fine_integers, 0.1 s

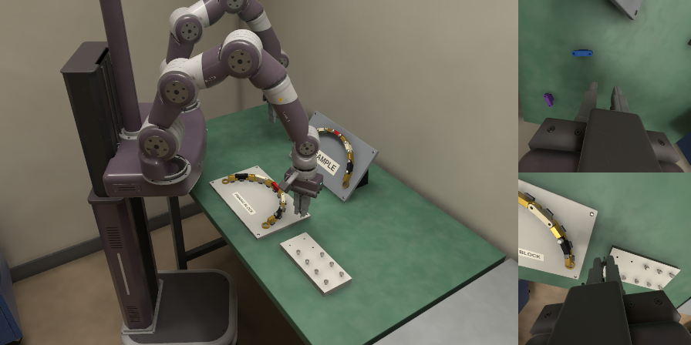R 427 -227 942, 0 -1 -100, 86 -51 1, 10. L 392 286 955, 0 0 -100, -80 -60 0, 26. Base. Camera 267 -1169 1753, 4 81 -59, 100 -4 1
42714,-22698,94181,27154,15553,-43,964,39237,28594,95474,-28129,13969,91,2635,0,0,0

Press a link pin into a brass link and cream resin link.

40734,-17289,94104,27250,15628,-47,0,39255,28590,95468,-28132,13972,82,2635,1,3,-1
